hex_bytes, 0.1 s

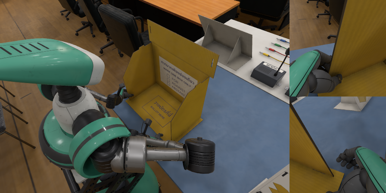R 14 860 410, 40 72 57, 71 15 -69, 69, tips 15 7 124, 21 93 126, 4 90 125, -12 91 121, -28 91 109. L -185 863 738, 66 70 26, 48 -13 -87, 0, tips 17 -53 121, 21 -68 124, 4 -68 125, -12 -67 121, -27 -87 110. Base. Camera 909, -9 76 64, 99 12 0

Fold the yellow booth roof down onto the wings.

80D73B80C7F97F97B84D28008008008007E7801800800800800800800800800800800800800800800800FFF800800800800800800800800800800800800800800800800800800
